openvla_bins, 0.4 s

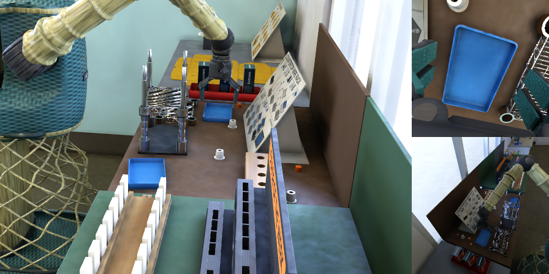R 48 -142 2146, -4 92 38, -100 -7 6, 112. Base. Camera 753, 5 -93 -38

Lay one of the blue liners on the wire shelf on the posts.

128 137 152 126 130 129 255 128 128 128
